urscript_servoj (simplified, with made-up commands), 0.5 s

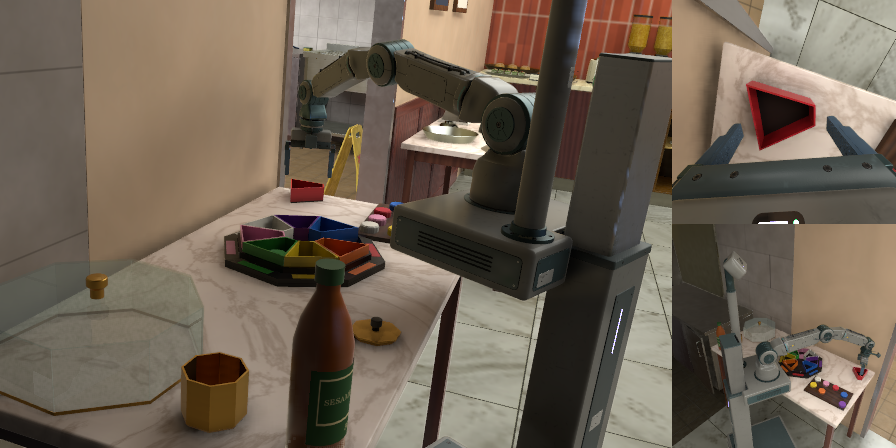R joints 6 74 -9 43 10 64 28, 757 -110 80, 0 0 -100, -66 -75 0, 110. Torso joints 601. Base. Camera -608 1177 541, 66 -69 -31, -70 -71 8
servoj([0.1031, 1.2869, -0.1597, 0.7422, 0.1750, 1.1256, 0.4933])
rq_move(0)
set_torso([0.601])
set_base([0.000, 0.000, 0.0000])

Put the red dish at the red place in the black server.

servoj([0.1051, 1.3315, -0.1571, 0.7196, 0.1760, 1.1030, 0.4938])
set_base([0.000, 0.000, -0.0003])
